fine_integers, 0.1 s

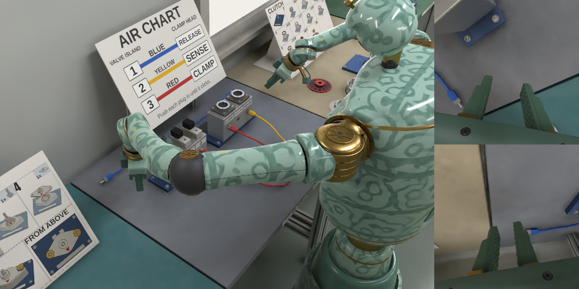R 568 -308 68, 56 15 -82, -25 97 0, 20. L 567 380 94, 10 -4 -99, -71 70 -10, 40. Base. Camera -182 972 1043, 47 -59 -66, -79 -62 0
56836,-30782,6779,-3155,25124,1056,2010,56693,38041,9405,-11811,28200,-1165,3971,0,0,0

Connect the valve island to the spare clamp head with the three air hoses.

56828,-30762,6793,-3155,25124,1052,2010,56683,38061,9399,-11812,28201,-1169,3971,2333,1336,2
